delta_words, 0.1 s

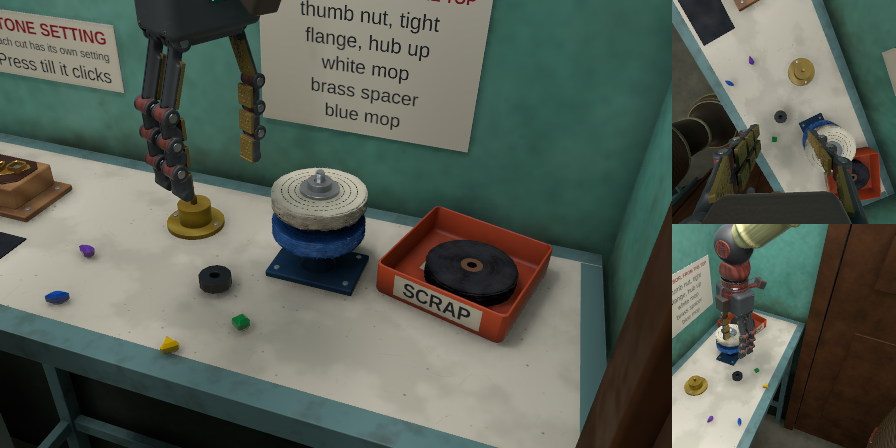R -106 271 514, 0 100 1, 68 -1 74, 76. Camera 424, 2 55 83, 100 -3 0

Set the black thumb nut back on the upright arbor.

R left 8 down 51 near 3 ccw 8 close 27
